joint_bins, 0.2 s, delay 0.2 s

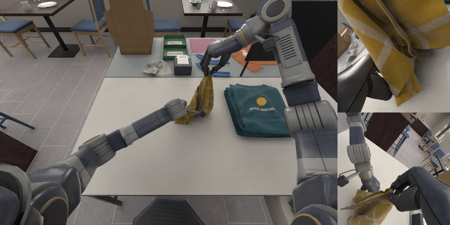R joints 23 80 -43 55 94 -100 -58, 573 -112 1097, 0 14 -99, 0 99 14, 0, tips 16 46 122, 21 60 126, 4 56 124, -12 53 122, -28 54 109. L joints 10 44 -67 80 8 -71 52, 559 -20 832, 7 -1 -100, -99 12 -7, 0, tips 17 -44 121, 21 -59 125, 4 -57 124, -13 -54 122, -28 -56 109. Torso joints 576. Base. Head 5 52. Camera 110 6 1430, 61 5 -79, 9 -100 0

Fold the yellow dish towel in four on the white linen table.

130 126 128 132 128 127 130 1 128 128 128 128 128 128 128 128 128 128 128 128 128 128 128 142 131 124 139 135 129 119 0 128 128 128 128 128 128 128 128 128 128 128 128 128 128 128 128 128 128 128 128 128
